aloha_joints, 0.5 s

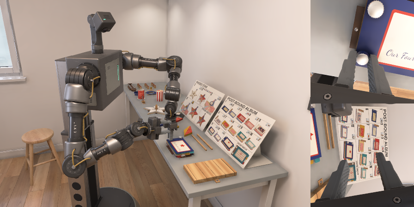R joints -2 25 -21 131 -24 -29 117, 462 -88 196, 72 68 -16, 5 18 98, 43. L joints 91 5 -125 98 -56 -4 29, 457 76 44, 0 0 -100, 45 -89 -1, 19. Torso joints 791. Base. Camera 586 -1193 731, -16 93 -34, 98 18 1
[1.580, 0.085, -2.176, 1.715, -0.974, -0.068, 0.503, 0.18, -0.030, 0.439, -0.368, 2.286, -0.426, -0.499, 2.049, 0.39, 0.791, 0.000, 0.000, 0.000]

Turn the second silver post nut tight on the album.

[1.593, 0.077, -2.207, 1.722, -0.938, -0.066, -0.581, 0.14, -0.032, 0.439, -0.369, 2.282, -0.423, -0.494, 2.044, 0.39, 0.793, 0.000, 0.000, 0.000]
